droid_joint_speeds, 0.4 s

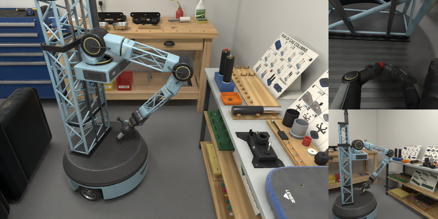R joints -9 100 3 122 -55 -6 -26, 87 66 333, -63 4 -77, 3 100 2, 4, tips 0 -18 175, 30 123 158, 0 10 178, -30 125 157. Torso joints 405. Base. Camera 778 -1131 1450, -23 80 -55, 96 28 1

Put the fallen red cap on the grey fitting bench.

[0.13, -0.04, 0.04, -0.03, -0.05, 0.14, -0.02, 1.00, 0.000, 0.000, 0.000, 0.000, 0.000, 0.000, 0.000, 0.000, 0.000, 0.000, 0.000, 0.000, 0.000, 0.000, 0.000, 0.000]
